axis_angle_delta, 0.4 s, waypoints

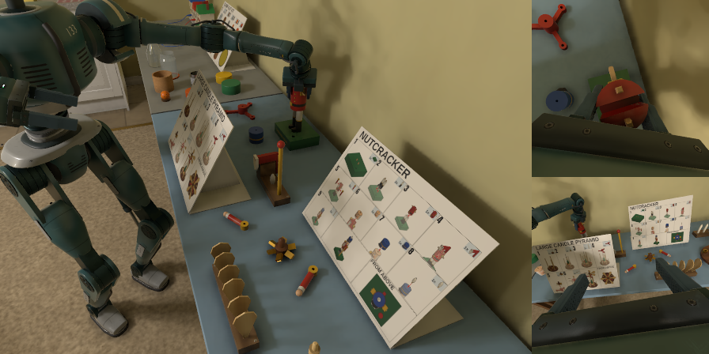R 378 -152 1155, 55 73 -41, 81 -58 6, 110. L 531 574 938, -19 45 -87, 92 39 0, 57. Base. Camera 1014 -487 1474, -40 68 -62, 86 51 0

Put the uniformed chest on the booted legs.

left position: 0.0 0.0 -0.1; rotation: -0.90 -0.44 0.07 0.1; gripper: 7.0
base: 0.0 0.0 0.0
